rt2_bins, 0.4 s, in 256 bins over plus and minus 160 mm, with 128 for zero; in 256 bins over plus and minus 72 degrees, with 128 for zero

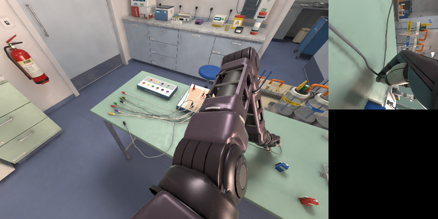R -178 -532 879, -66 10 -75, -15 -99 0, 0, tips 13 36 105, 14 46 106, 5 37 56, -8 35 50, -18 34 45. Base. Head -56 48. Camera 93 -70 1413, 37 -56 -74, -83 -55 0

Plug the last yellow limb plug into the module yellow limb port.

0 129 128 119 128 128 128 255 128 128 128 128 128 128 128 128 128 128 128 128 128 128 129 128 128 128 128 128
